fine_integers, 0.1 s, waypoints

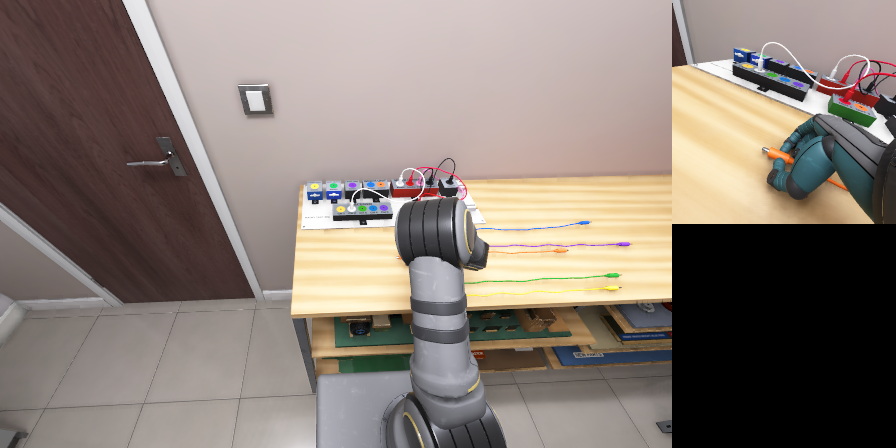R 481 -60 -3, 0 50 -86, 100 0 0, 2, tips 15 27 90, 16 46 91, 6 37 60. Base. Camera 19 155 645, 68 -3 -73, -4 -100 0
48112,-5992,-250,-19216,-19270,-5176,201,1488,2664,8958,1577,4576,9100,567,3674,6045,0,0,0

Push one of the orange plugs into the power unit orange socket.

48148,-6078,1076,-19233,-19233,-5191,0,1494,2750,8967,1604,4299,8929,567,3673,5755,-3,-7,-1
